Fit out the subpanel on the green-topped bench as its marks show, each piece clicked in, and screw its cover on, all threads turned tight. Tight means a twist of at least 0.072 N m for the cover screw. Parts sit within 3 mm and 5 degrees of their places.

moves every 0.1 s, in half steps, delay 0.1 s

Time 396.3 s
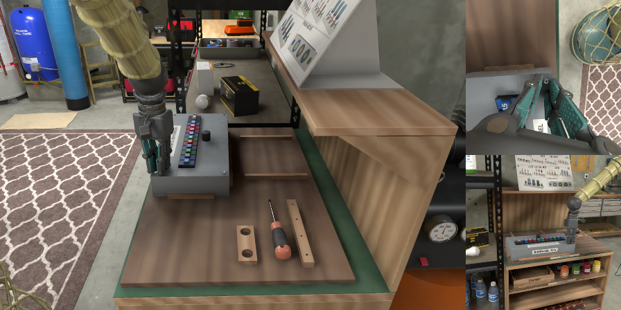C530 R454614436501600500402501522016e447483342

R483502495501388502500e528544465
R483502495500386500500e524544466
R487502492502386499500e522542467
R490502489501390502500e520540465
R491504486501394502500e518538468
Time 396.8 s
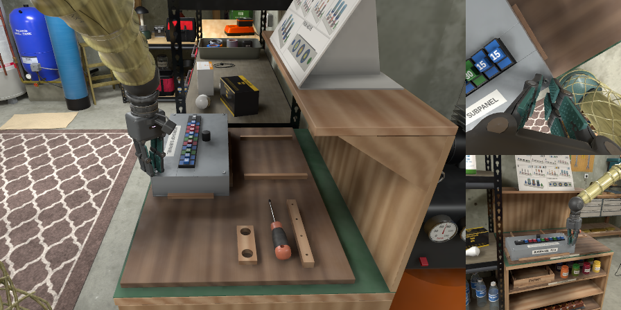C530 R450615435501600500434501425016e454495332

R493504487500408500500e513532472
R495504491500430500484e510524480
R497504497501460502500
R497504499499486503500
hold
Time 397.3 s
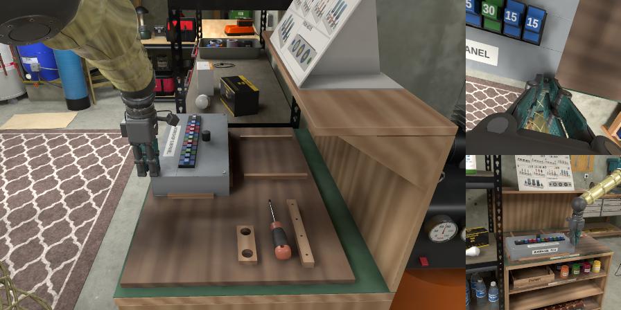C530 R449615432501600501499501400013e457502326

R498502501498506501500
R499502504500528500500
R501502508500556500500e495484517
R502502512500582500500e492478524
R505502513500600500500e487470530
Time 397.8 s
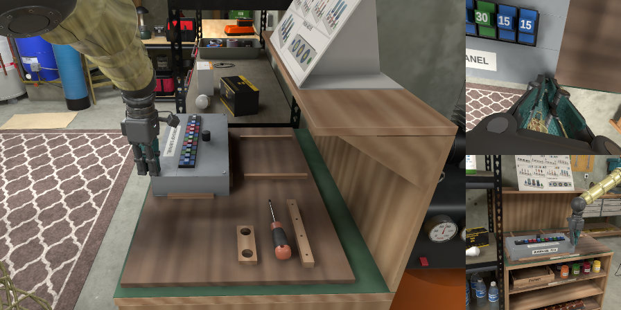C530 R449615433500600500482500402007e457500328

R508502512500610500500e482464534
R510504511500612500500e481462536
R513504508498612501500e479460535
R515504505498614501500e477458536
R515504501499618498500e472456535
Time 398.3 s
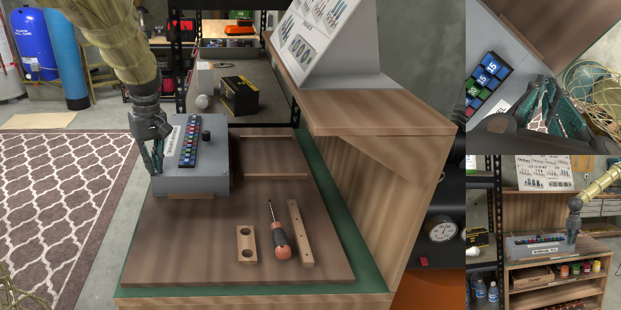C530 R452615436500600500409500459007e452491336

R516504497497620499500e467452539
R514504493497622499500e462450543
R513504489497622499500e458448544
R512504485498622501500e455448548
R509504484498622501500e451446553
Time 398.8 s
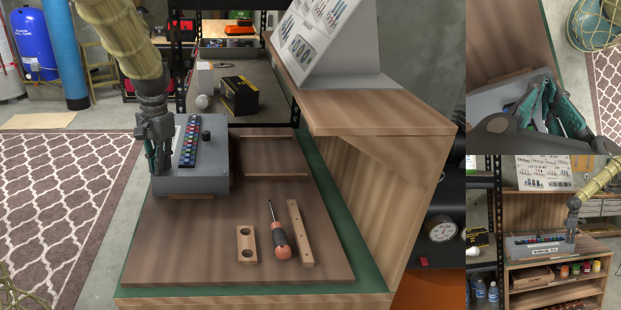C530 R456615436500600501416500554007e444479346

R504504482497622499500e447448559
R500504481496620501500
R495504480496622501500
R491504482496622501500e435456574
R488504485496620501500e438464571
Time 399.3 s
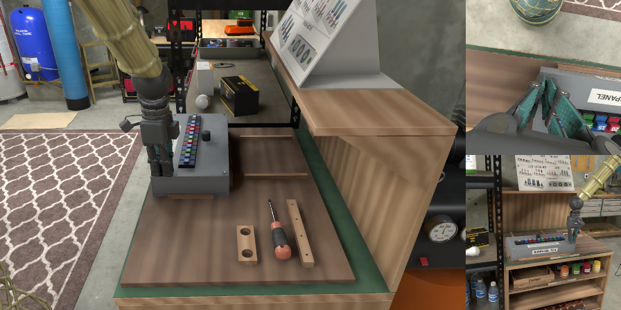C530 R458615431500600501523499597007e429464360

R486504486496620501500e439470573
R483502489498622501500e438474577
R483502493498622501500
R482502498498622501500
R481502500498622501500e435490580
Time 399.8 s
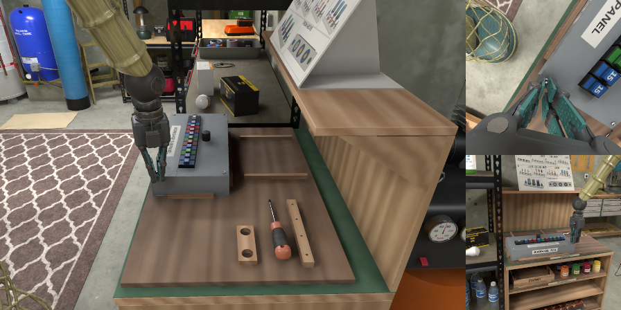C530 R454615428500600501598500522007e412456379

R484502503498610501500e444496571
R489502504498588501500e452500562
R493502505498558501500e462504549
Re479504531
R500502500500508500500
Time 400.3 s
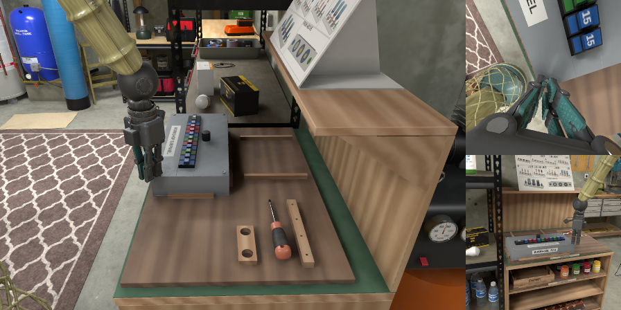C530 R451615429500600500580500440007e398455395

hold
hold
R502502499498500501510
R502502499498500501508
R500502500500500500500
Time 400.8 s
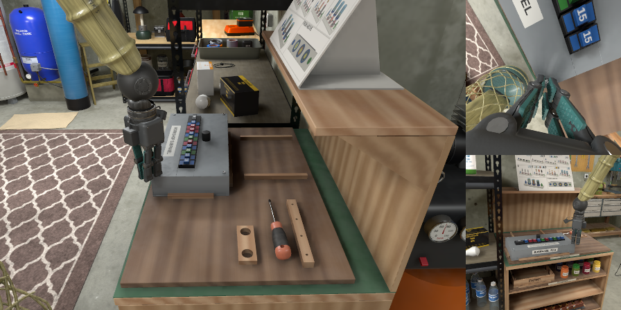C530 R450615429500600500578500437010e397455397

R500504500
R502502499500486500500
R503498497500460500500
R508498497500428500500
R514498497500400500500e553502439
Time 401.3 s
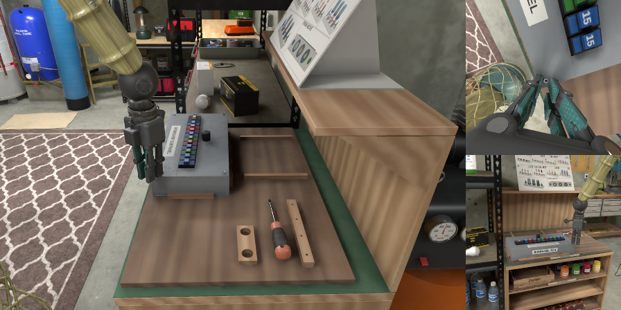C530 R451615429500600500586500448015e399454394

R516498498500386500500e563508427
R517500500500382500500e564514424
R517500505500380500500e565520426
R514500510500382500500e566524428
R511500513501380502500
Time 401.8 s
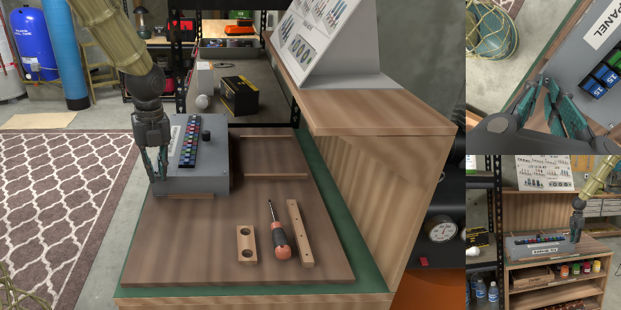C530 R455614428500600500588500547015e415457376

R509500514501382502500
R508500516500382500500e561540434
R502500518502382499500e562546436
R496500518501382502500e561548438
R493500517501380502500e556552444
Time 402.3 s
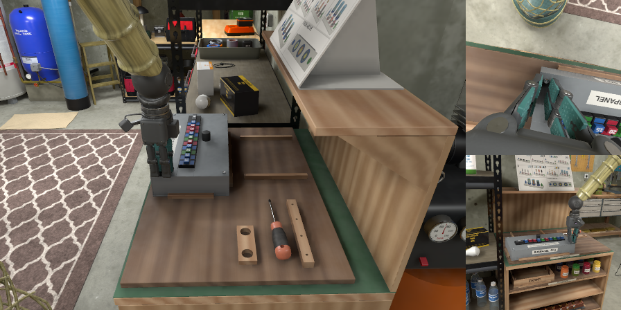C530 R457614432500600500497500600015e432467357

R491502516502382499500e552552450
R488500513502382499500e547552454
R484500510500382500500e542550457
R483502506501380502500e539550461
R482500504501382502500e535548462
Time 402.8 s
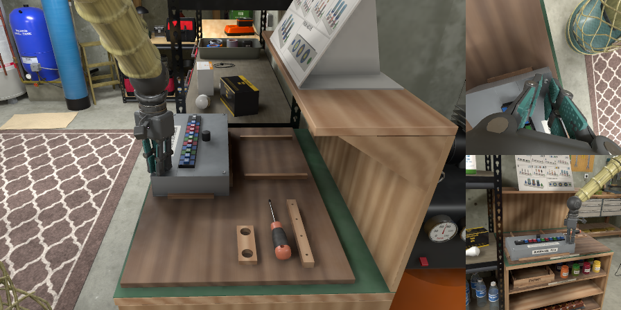C530 R455614436500600500409501541015e445481344

R483500500500384500500e531546461
R483502495500386500500e527544463
R485502493501386502500e523542464
R486502490501388502500e521540465
R490504489500390500500e521540465
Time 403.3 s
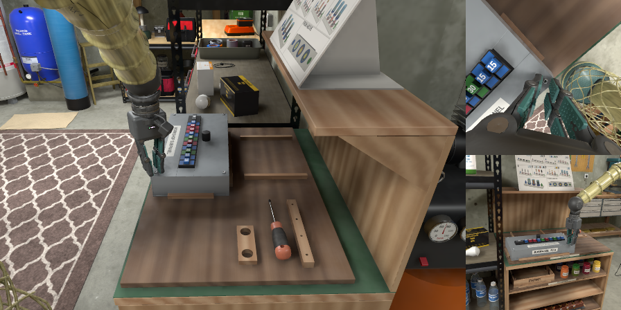C530 R451614435500600500421500438015e453493334

R492504488500394500500e518538468
R494504489501410502500
R495504491501432502484
R496504495501464502500
R499504498498488501500
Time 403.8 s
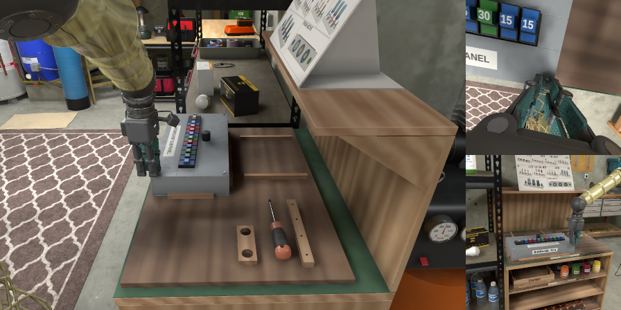C530 R449615432500600501497501400012e457501326

hold
R499504503500506500500
R499504504501532502500e500496506
R501504508500560500500
R502504512498586501500e490476527
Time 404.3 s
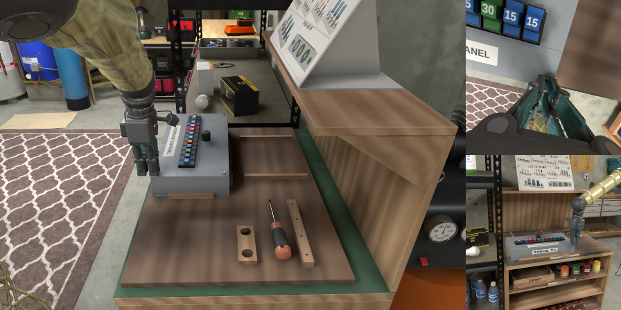C530 R449615432501600500498501400007e457501327

R505504515498604501500e488472532
R508504512500610500500e484466533
R512504511500612500500e480462535
R513504506500612500500e477460536
R514504504497614499500e475458537
